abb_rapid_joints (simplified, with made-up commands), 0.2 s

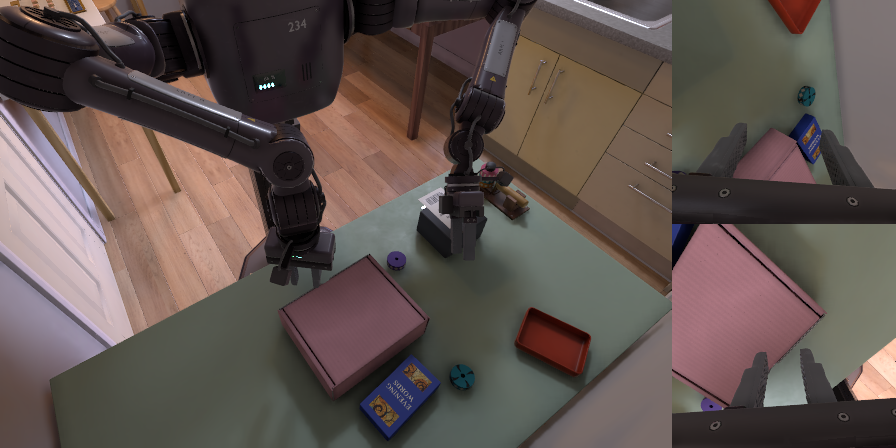R joints 120 23 -128 107 -58 19 23, 463 -103 173, 0 0 -100, -55 -84 0, 30. L joints 86 75 -111 122 -22 -25 5, 521 215 142, 64 -29 -71, 65 -28 71, 70. Torso joints 761. Base. Camera 847 -199 805, -59 25 -77, 42 91 -3
T_ROB_R: MoveAbsJ [119.9,22.9,-128.4,106.6,-57.9,18.8,23.2], v10, fine, tool0;
T_ROB_R: g_MoveTo 30.4;
T_ROB_L: MoveAbsJ [85.8,74.9,-110.9,122.1,-22.3,-24.6,4.7], v10, fine, tool0;
T_ROB_L: g_MoveTo 69.8;
Set_torso [760.6];
Set_base [0.0,0.0,0.0];

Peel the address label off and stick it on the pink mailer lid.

T_ROB_R: MoveAbsJ [120.1,23.3,-128.5,107.2,-57.9,18.6,23.3], v80, fine, tool0;
T_ROB_L: MoveAbsJ [85.8,75.0,-110.9,122.5,-22.4,-25.0,4.8], v200, fine, tool0;
Set_base [-11.8,-19.3,3.9];
